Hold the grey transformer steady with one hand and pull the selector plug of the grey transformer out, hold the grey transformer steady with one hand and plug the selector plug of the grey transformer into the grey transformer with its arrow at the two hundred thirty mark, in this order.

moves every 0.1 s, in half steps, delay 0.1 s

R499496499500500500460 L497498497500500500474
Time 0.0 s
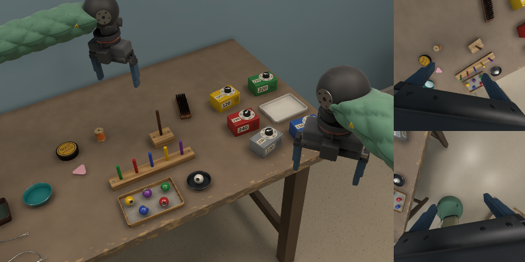C543 R553668392500600500592500461110e605631278 L430669488500600500592500461110e313632441

R494500511501502499460 L511502494504502499500
R490506532501506499460 L533508490508504497500
R486512559504512499460 L558518485514508494500
R484518581506518497472 L579528478520510489500
R481520592507520496500e481482592 L592532473524512487500e549510519
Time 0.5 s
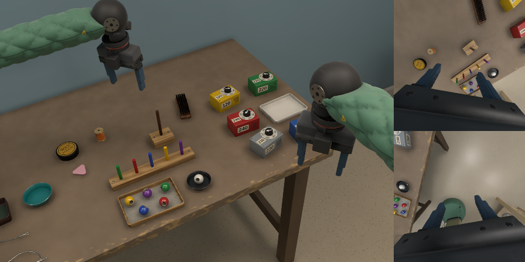C543 R551671403501600502589500454054e604629288 L441673485504600509590500457084e318633443

R480522596507520496500e477482596 L598532471524512487500e556508520
R480520596507518496500e474486596 L598528471523514486500e558512521
R481520595507518496500e474492596 L596530469523514486500e559518520
R480520596509520494500e469494596 L596530472523512486500e561518521
R478522597509520494500e466496599 L599532469524512485500
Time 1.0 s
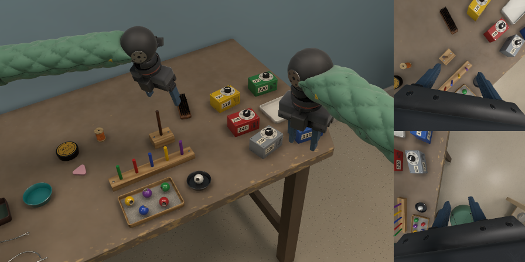C543 R547677428506600507579500439043e598625310 L467682478517594528585500447084e332635447

R480522596509520494500e461500600 L598532471523512483500
R480520596509520494500e460502596 L598530471523514483500
R480524596506520494500e456506597 L599532475523514483500
R481526595506520494500e452508599 L599534475523514483500
R483530593507520493500 L598536476521512482500
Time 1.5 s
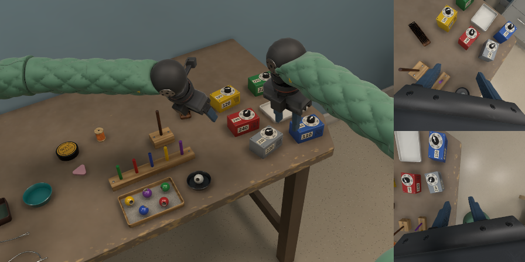C543 R543684453511599510567499426043e588624332 L493691471534584543578500437084e348640451

R481534592507520493500 L596540481520512480500
R481538589507520493500 L595542485520512480500
R483544585506520494500 L592546490521512482500
R486558573506520492500 L591552498520514480500
R488568559506520492500e450536575 L583558510520514480500
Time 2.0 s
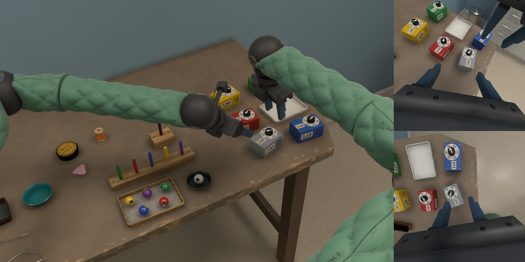C543 R539696476519598511553499415043e576629352 L518703468552569551570500429084e365651453

R491566540504516493500e462536558 L565554514517510483500
R494548520504512496500e476530538 L541540516513506487500
R499526504 L517518511506504492500
R497506497 L503504506
hold
